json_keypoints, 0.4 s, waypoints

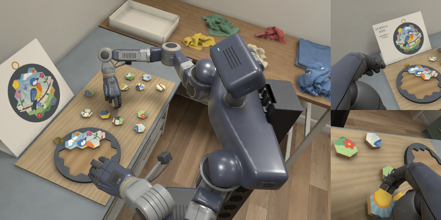R 436 -359 58, 0 -1 -100, -34 94 0, 44, tips 15 15 124, 24 74 126, 7 75 125, -9 40 60, -21 39 54. L 377 216 385, -2 -50 -87, -89 41 -21, 96, tips 15 12 123, 21 -106 124, 4 -106 125, -13 -107 122, -28 -104 102. Base. Camera 345 646 1122, -11 -67 -73, -99 2 13
{"right": {"points": [436.6, -358.5, 177.9, 447.2, -389.5, 58.1, 425.1, -329.1, 57.8], "thumb": [14.8, 14.8, 124.1], "index": [23.8, 73.7, 125.5], "middle": [6.5, 74.5, 125.4], "ring": [-9.3, 39.8, 60.0], "little": [-20.7, 39.1, 54.5]}, "left": {"points": [379.3, 275.6, 488.7, 325.2, 239.2, 372.4, 428.2, 191.9, 397.2], "thumb": [15.1, 12.0, 123.1], "index": [21.1, -105.7, 124.2], "middle": [4.0, -106.2, 125.3], "ring": [-12.5, -106.9, 121.5], "little": [-28.1, -104.4, 102.2]}, "base": [0.0, 0.0, 0.000]}

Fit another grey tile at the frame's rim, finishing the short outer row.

{"right": {"points": [488.4, -279.7, 193.1, 484.7, -305.3, 73.3, 491.3, -255.6, 72.9], "thumb": [15.1, 22.1, 123.3], "index": [23.0, 71.0, 124.8], "middle": [6.4, 71.4, 124.8], "ring": [-9.9, 40.4, 58.7], "little": [-20.8, 40.5, 52.5]}, "left": {"points": [379.5, 275.6, 488.7, 325.4, 239.2, 372.4, 428.4, 191.9, 397.2]}, "base": [-0.5, -0.1, 0.000]}
